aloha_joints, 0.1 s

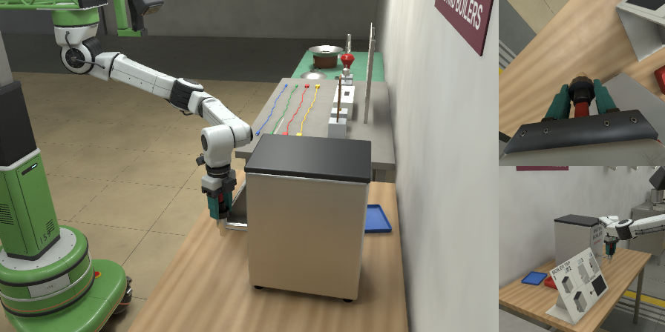R joints -8 69 81 59 -68 -87 -24, 869 -257 188, 0 0 -100, 44 90 0, 44. Torso joints 549. Base. Camera 1245 -1321 888, -23 87 -44, 97 25 -3
[-0.144, 1.210, 1.415, 1.034, -1.182, -1.514, -0.418, 0.47, 0.549, 0.000, 0.000, 0.000]

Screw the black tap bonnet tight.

[-0.147, 1.224, 1.443, 1.036, -1.208, -1.499, 0.080, 0.36, 0.550, 0.000, 0.000, 0.000]
